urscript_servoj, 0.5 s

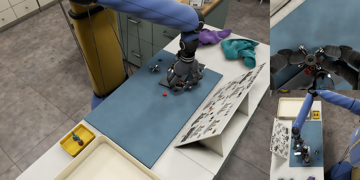R joints 94 20 -123 98 -58 -1 -75, 735 -52 61, 1 0 -100, -47 -88 -1, 30, tips 0 -28 158, 15 25 160, -15 24 159. Torso joints 885. Camera 1189 -670 885, -54 39 -74, 64 76 -7
servoj([1.6445, 0.3415, -2.1523, 1.7062, -1.0067, -0.0127, -1.3139])
rq_move(205)
set_thumb([0.000, -0.028, 0.158])
set_index([0.015, 0.025, 0.160])
set_middle([-0.015, 0.024, 0.159])
set_torso([0.885])

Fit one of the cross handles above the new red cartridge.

servoj([1.7628, 0.3831, -2.0940, 1.9277, -1.0889, 0.0115, -1.1564])
rq_move(230)
set_thumb([0.000, -0.021, 0.155])
set_index([0.015, 0.018, 0.157])
set_middle([-0.015, 0.019, 0.157])
set_torso([0.888])
